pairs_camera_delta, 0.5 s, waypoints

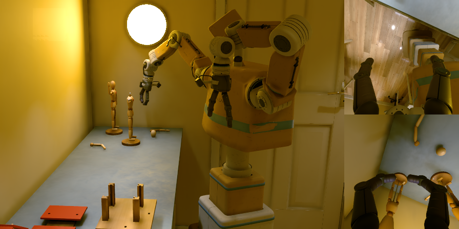R -171 -60 2294, -21 93 31, 35 37 -86, 22, tips 0 -20 130, 0 19 131. L 158 12 1311, 0 97 24, -33 -23 92, 126, tips 0 75 146, 0 -74 147. Base. Camera 660, 1 -97 -24

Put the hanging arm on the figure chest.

R: position x=+78 y=+89 z=+29 rotation rx=-1.6 ry=-1.3 rz=-17.8 grip=-1 thumb thumb_x=+0 thumb_y=+0 thumb_z=+0 index index_x=+0 index_y=+0 index_z=+0 | L: position x=+0 y=+0 z=+0 rotation rx=+0.0 ry=+0.0 rz=-0.1 | base forward=+0 left=+0 turn_left=+0.0
